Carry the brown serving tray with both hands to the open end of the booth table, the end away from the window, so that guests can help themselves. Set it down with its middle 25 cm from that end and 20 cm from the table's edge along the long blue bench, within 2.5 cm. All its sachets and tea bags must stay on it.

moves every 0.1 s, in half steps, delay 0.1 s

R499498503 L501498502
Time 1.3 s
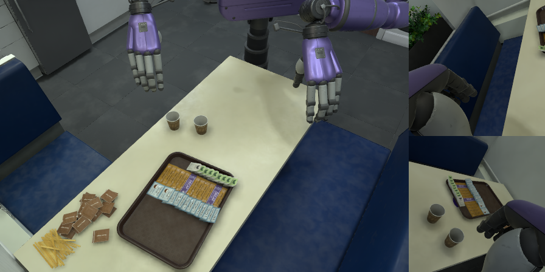C550 R443713521500600500512500401168t526481716i537682718m507683719r478684713l451681680e403580658 L594719473500600500488500599168t526519716i537318718m507317719r478316713l451319680e705667543

Li499500500m500503500
Li497500500m500534497r500518502l500504502
Li493500500m501575473r501572489l503539511
Li492500499m503591434r503601448l510593492
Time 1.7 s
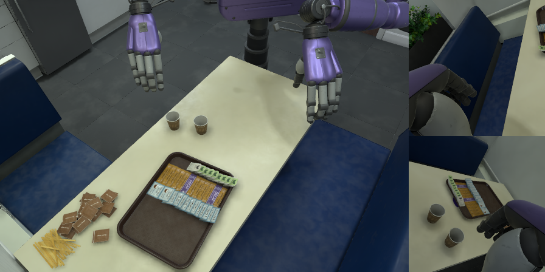C550 R443713521500600500512500401168t526481716i537682718m507683719r478684713l451681680e403580658 L594719473500600500488500599153t526519716i533318718m507362711r478350713l452334686e705667543

Li494500499m503562428r504581408l512602442
Lm503524453r504534428l508560422
Lm501505482r501505469l502513443
Lm500501490r500501495l501499480
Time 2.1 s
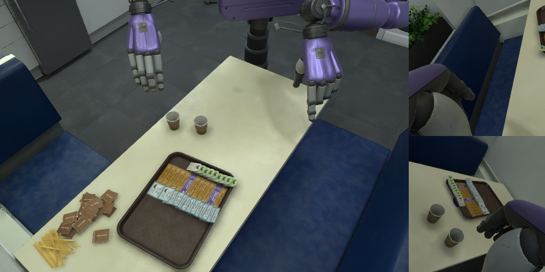C550 R443713521500600500512500401168t526481716i537682718m507683719r478684713l451681680e403580658 L594719473500600500488500599119t526519716i527324719m511424638r483431623l462434613e705667543

Lm500500492r500500496
Lt500493502i506495499m499505499r500505499l503503498
Lt495497500m499501494r500501494l501500495
Lt494477504i506511503m499501494r500501494l501500495
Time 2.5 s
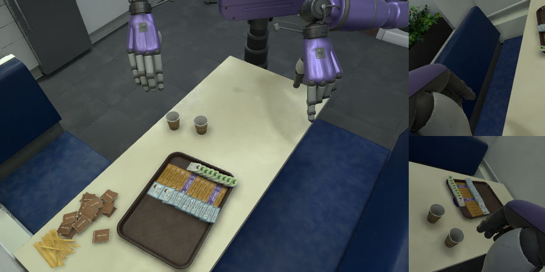C550 R443713521500600500512500401168t526481716i537682718m507683719r478684713l451681680e403580658 L594719473500600500488500599114t526515717i531323720m510427632r483434621l464435608e705667543

Lt494471504i506512503m500501494r500501494l500500495
Lt497473504i505512503m500501494r500500494l500500495
Lt501474502i504512502m500501494r500500494l500500495
Lt503475501i502512502m500500494r500500494l500500495
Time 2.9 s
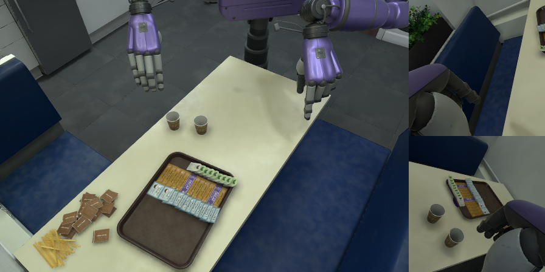C550 R443713521500600500512500401168t526481716i537682718m507683719r478684713l451681680e403580658 L594719473500600500488500599068t520480722i538346725m510427621r483434611l463434599e705667543

Lt503480500i501512501m500500494r500500494l501500496
Lt502487499i500512500m500501495r500500494
Lt501492499i499512500m500502496l501500499
Lt501493499i499512500m500502496r499500497
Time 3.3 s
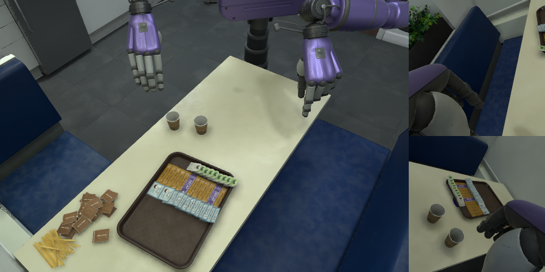C550 R443713521500600500512500401168t526481716i537682718m507683719r478684713l451681680e403580658 L594719473500600500488500599036t523458722i539364726m510428614r483435604l463434595e705667543

Lt501493499i499512500
Lt502493498
Lt502494498i500503499
Lt501494498i500499500
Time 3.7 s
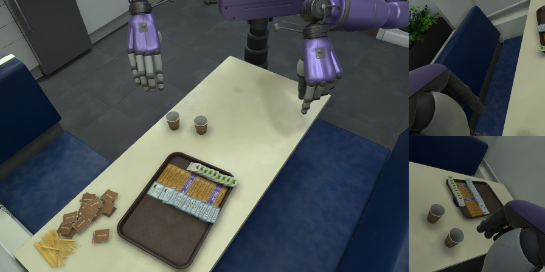C550 R443713521500600500512500401168t526481716i537682718m507683719r478684713l451681680e403580658 L594719473500600500488500599020t525449719i538376726m510429612r483435604l463434595e705667543

L500498504t501493498i500500499
L500496504t501495499i500503500
L500496504i500503499
Li500504499
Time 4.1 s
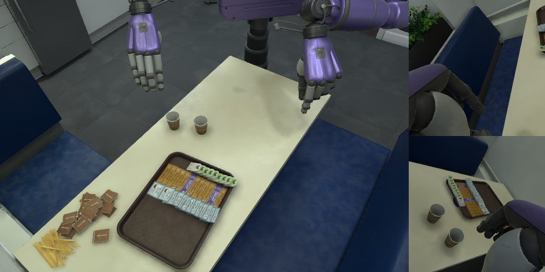C550 R443713521500600500512500401168t526481716i537682718m507683719r478684713l451681680e403580658 L594718474500600500488500599013t526442718i538378725m510429612r483435604l463434595e705667543

hold
Li500505499
hold
Ri497500500m500478499r500492501l500499500 Li499504499
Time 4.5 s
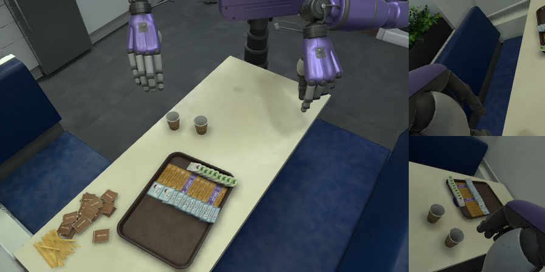C550 R443713521500600500512500401168t526481716i537682718m507683719r478684713l451681680e403580658 L594719474500600500488500599010t526442718i538383724m510429612r483435604l463434595e705667543

Ri494500500m500431482r500452497l502474510 Li499503499
Ri492500499m502405441r502398458l509421502 Li500503499
Ri493501499m504428418r504404415l513395459 Li500503499
Rm503470438r511452415l512427419 Li500503499
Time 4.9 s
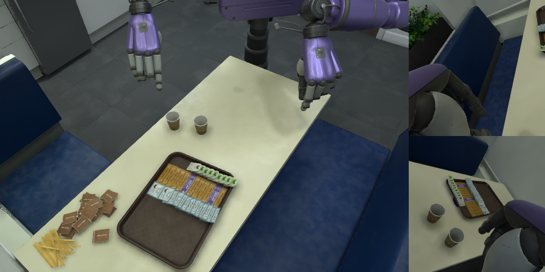C550 R443713521500600500511500401128t526482716i529682718m509590675r475593686l449613688e403580658 L594719474500600500488500599008t526442718i537387723m510429612r483435604l463434595e705667543

Rr502493453l506478434 Li500503499
Ri500499500m500500493r500501486l499502473 Li500503499
Rm500500498r499500496l503500494 Li500502499
Rt497499499i506505499m499499494r498499494l502500495 Li500502499
